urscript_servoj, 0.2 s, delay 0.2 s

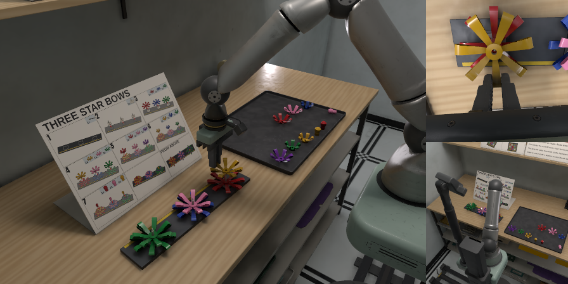R joints -12 36 14 102 -12 44 33, 522 200 873, 0 0 -100, 1 100 0, 11. Torso joints 494. Camera 50 863 1455, 49 -68 -53, -81 -59 0
servoj([-0.2037, 0.6248, 0.2518, 1.7821, -0.2154, 0.7612, 0.5720])
rq_move(228)
set_torso([0.494])

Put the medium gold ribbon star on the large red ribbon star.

servoj([-0.2169, 0.6724, 0.2356, 1.7870, -0.2282, 0.7134, 0.5827])
rq_move(240)
